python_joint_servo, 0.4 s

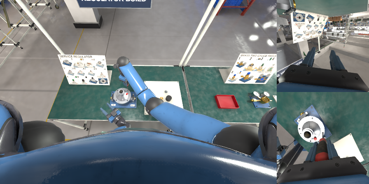R joints -35 34 69 0 -103 149, 532 101 233, 0 0 -100, 91 -41 0, 30. L joints -46 -20 83 -89 -96 105, 346 257 176, 65 76 3, -75 63 22, 49. Torso joints 845. Base. Camera 92 1 942, 45 1 -89, 2 -100 0
right.servo_j([-0.610, 0.595, 1.201, 0.002, -1.793, 2.605])
right.gripper.move(0.030)
left.servo_j([-0.810, -0.346, 1.441, -1.550, -1.681, 1.827])
left.gripper.move(0.049)
torso.move(0.845)
base.move(0.000, 0.000, 0.000)

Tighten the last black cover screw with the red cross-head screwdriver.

right.servo_j([-0.612, 0.594, 1.197, -0.001, -1.789, 2.888])
right.gripper.move(0.001)
left.servo_j([-0.809, -0.345, 1.441, -1.550, -1.680, 1.826])
